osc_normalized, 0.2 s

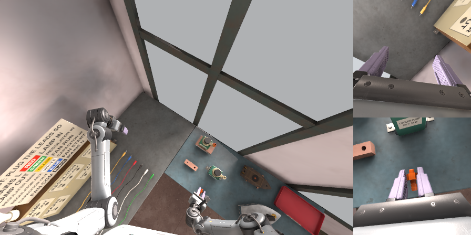R 138 -164 45, 53 -29 -79, -47 -88 0, 23. L 386 373 314, 0 0 -100, 0 100 0, 94. Base. Camera 215 9 1097, 36 6 -93, 16 -99 0

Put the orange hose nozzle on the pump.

[0.027, -0.039, 0.165, 0.113, 0.180, -0.143, 0.63, 0.000, 0.000, 0.000, 0.000, 0.000, 0.000, -1.00, 0.000, 0.000, 0.000]
